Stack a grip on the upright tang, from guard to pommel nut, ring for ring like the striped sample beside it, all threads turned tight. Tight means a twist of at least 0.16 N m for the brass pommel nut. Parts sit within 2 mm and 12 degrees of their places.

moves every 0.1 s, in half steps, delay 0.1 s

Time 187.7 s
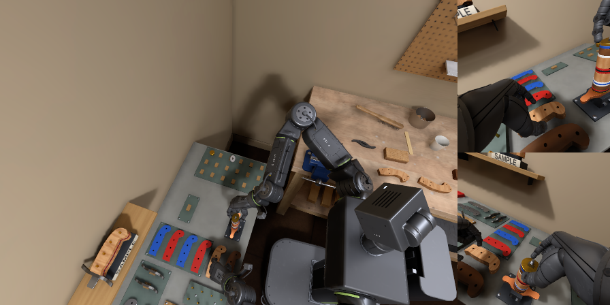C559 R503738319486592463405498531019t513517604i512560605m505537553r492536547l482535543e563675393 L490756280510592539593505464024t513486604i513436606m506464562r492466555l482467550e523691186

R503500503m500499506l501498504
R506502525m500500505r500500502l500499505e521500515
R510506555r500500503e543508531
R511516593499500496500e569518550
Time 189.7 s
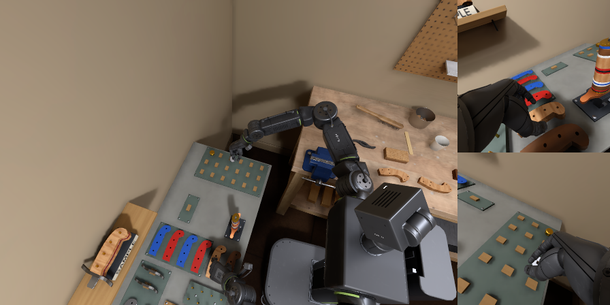C559 R505765402507592461408521533000t513530604i514546605m505536562r492534555l482532550e596697412 L490756281510592539593505464024t513486604i513436606m506464562r492466555l482467550e523691186

hold
hold
hold
R499498498502500499500
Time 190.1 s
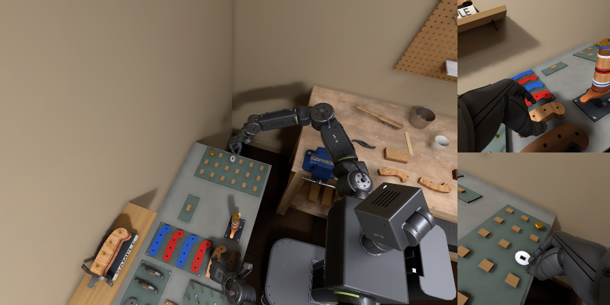C559 R505768410508591460408522533000t513531604i514547605m505536562r492534555l483532550e594699412 L490756281510592539593505464024t513486604i513436606m506464562r492466555l482467550e523691186

hold
hold
R497504489
R491512478
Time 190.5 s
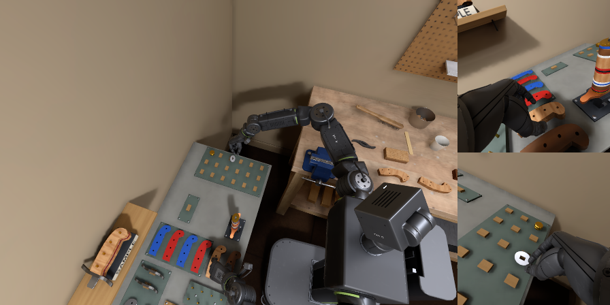C559 R505768411508592461408522533000t513531604i514547605m505536562r492534555l483532550e594699412 L490756281510592539593505464024t513486604i513436606m506464562r492466555l482467550e523691186

R490522474
R491528478
R496524487
R500514492
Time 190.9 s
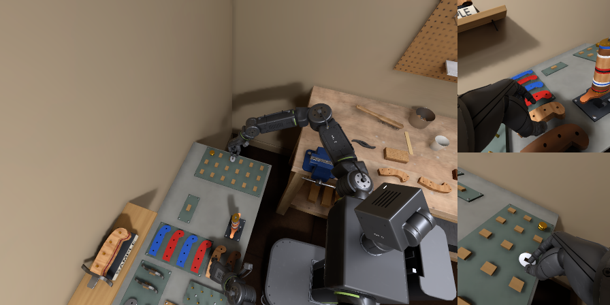C559 R503771408508592461408522533000t513531604i514547605m505536562r492534555l483532550e591699411 L490756281510592539593505464024t513486604i513436606m506464562r492466555l482467550e523691186

hold
hold
hold
hold
